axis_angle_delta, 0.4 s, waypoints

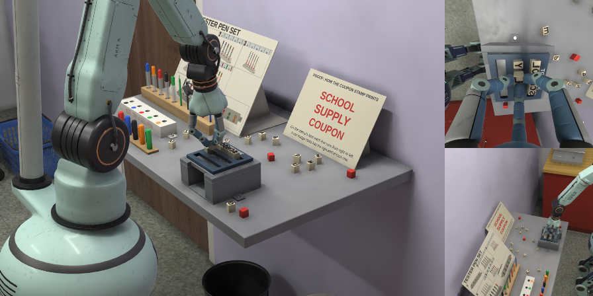R 350 114 123, 12 2 -99, 87 -49 9, 9, tips 0 -16 146, 15 8 146, -3 3 142. Base. Camera -531 -1244 868, 50 75 -43, 82 -57 -4

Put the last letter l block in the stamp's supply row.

position: -0.1 0.1 -1.0; rotation: -0.55 -0.77 -0.32 1.9; gripper: 0.0; thumb: 0.1 1.2 -0.5; index: -1.1 -1.5 -0.9; middle: 0.1 -0.1 -0.1
base: 0.0 0.0 0.0
